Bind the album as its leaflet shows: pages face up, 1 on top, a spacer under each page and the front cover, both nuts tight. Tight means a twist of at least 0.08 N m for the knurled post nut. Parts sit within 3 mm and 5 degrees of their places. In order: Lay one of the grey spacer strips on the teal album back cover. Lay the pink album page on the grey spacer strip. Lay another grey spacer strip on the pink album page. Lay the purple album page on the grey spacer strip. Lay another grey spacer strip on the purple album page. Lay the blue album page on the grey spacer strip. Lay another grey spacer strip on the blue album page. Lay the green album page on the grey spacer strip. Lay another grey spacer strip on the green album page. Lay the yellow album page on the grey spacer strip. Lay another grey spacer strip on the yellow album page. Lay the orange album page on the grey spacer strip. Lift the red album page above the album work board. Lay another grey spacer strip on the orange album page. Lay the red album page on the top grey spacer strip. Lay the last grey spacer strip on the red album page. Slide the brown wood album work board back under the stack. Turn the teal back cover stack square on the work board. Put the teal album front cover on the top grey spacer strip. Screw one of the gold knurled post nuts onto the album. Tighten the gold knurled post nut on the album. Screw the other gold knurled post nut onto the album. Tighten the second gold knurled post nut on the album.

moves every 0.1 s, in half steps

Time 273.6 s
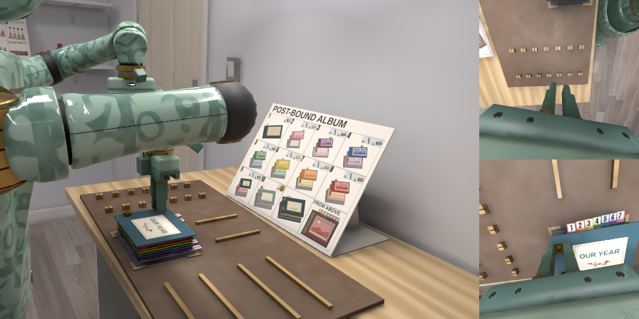C514 R462586465500600500546500411016e498520402 L437550509500600500403500475013e374515539

R498500499500606500504
R498500499500604500500
R498500499500600500500
R500500500500592500500
R500500500502556501500
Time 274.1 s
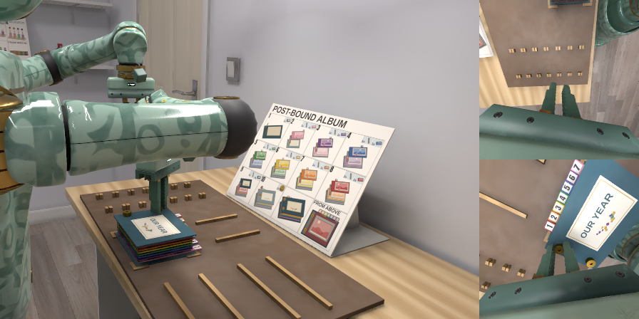C514 R462586465500600500461500408017e499526402 L437550509500600500403500475013e374515539

R500500500502520501500
hold
hold
R500500500500522500500
R498500499500542500500
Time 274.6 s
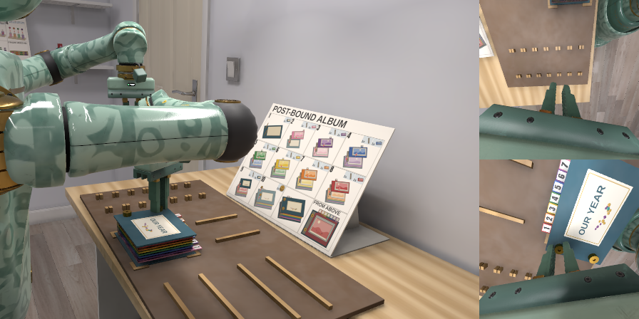C514 R462586465500600500452500412016e499527402 L437550509500600500403500475013e374515539

R498500499500550500500
R498500499500550500500
R500500500500532500500
hold
hold
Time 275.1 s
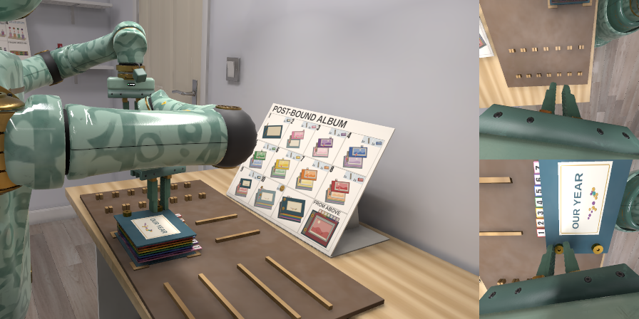C514 R462586465500600500427500432017e499529402 L437550509500600500403500475013e374515539

hold
R500500500500502500510
hold
R498498499
hold
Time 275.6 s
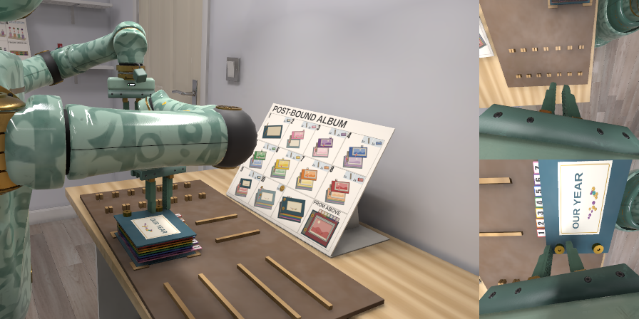C514 R462586465500600500426500433027e499529402 L437550509500600500403500475013e374515539

R500492497
R504472491
R512454477
R530456447
R543466420500500500533
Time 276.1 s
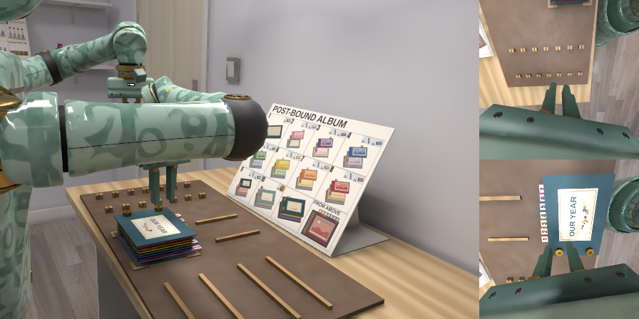C514 R467578457500600501426500433028e503525396 L437550509500600500403500475013e374515539

R553470407
R553470407
R550470407
R550470407
R550472410
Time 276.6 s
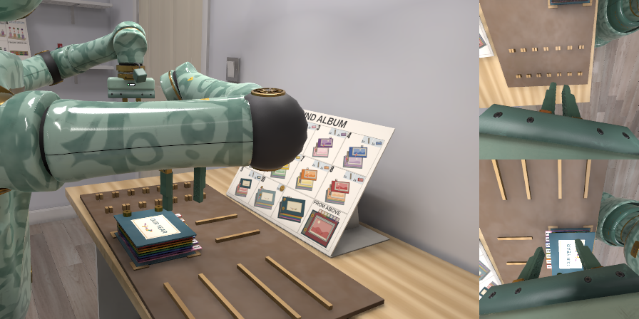C514 R479571435500600501426501433060e511520369 L437550509500600500403500475013e374515539

R546474419
R534480435
R522486457
R510492480
hold
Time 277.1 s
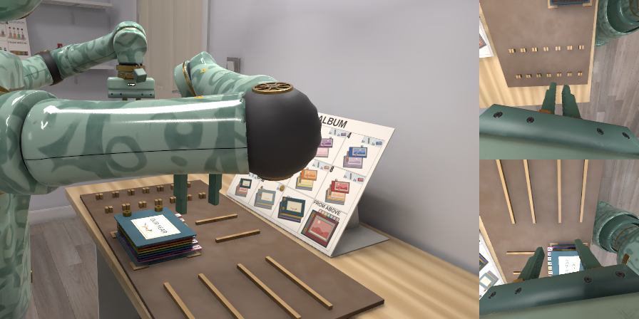C514 R487566420500600501426500433060e511517351 L437550509500600500403500475013e374515539

hold
hold
R501500498
hold
hold
hold
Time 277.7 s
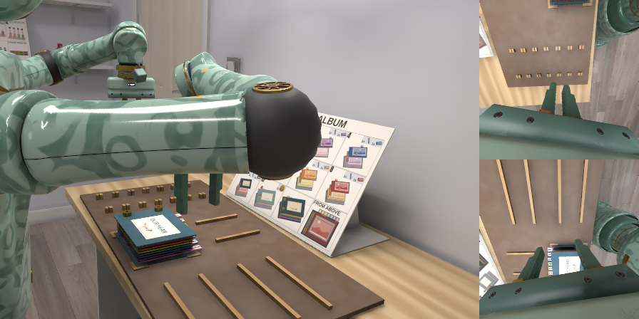C514 R488566420500600500426500433060e511517351 L437550509500600500403500475013e374515539

hold
hold
hold
hold
hold
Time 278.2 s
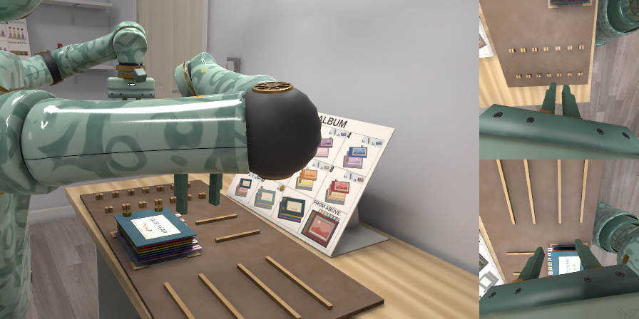C514 R488566420500600500426500433060e511517351 L437550509500600500403500475013e374515539

done
